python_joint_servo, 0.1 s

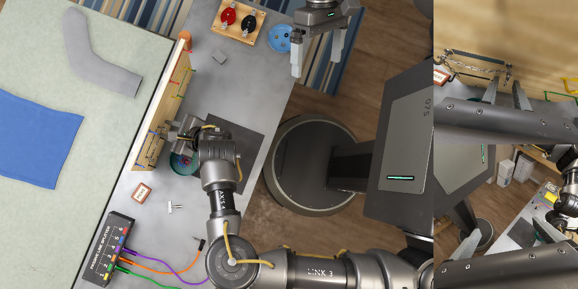R joints 85 51 -49 133 -64 39 -121, 345 -134 392, -25 73 -63, 74 57 37, 110. L joints 90 13 -111 92 -47 -46 -30, 678 52 140, 75 -13 -65, -17 -99 0, 30. Torso joints 817. Base. Camera 513 142 1088, 1 -8 -100, -98 -20 0
right.servo_j([1.487, 0.892, -0.853, 2.328, -1.125, 0.689, -2.110])
right.gripper.move(0.110)
left.servo_j([1.569, 0.222, -1.932, 1.600, -0.816, -0.796, -0.530])
left.gripper.move(0.030)
torso.move(0.817)
base.move(0.000, 0.000, 0.000)

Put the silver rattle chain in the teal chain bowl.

right.servo_j([1.486, 0.892, -0.854, 2.326, -1.126, 0.690, -2.112])
left.servo_j([1.569, 0.221, -1.932, 1.598, -0.812, -0.795, -0.533])
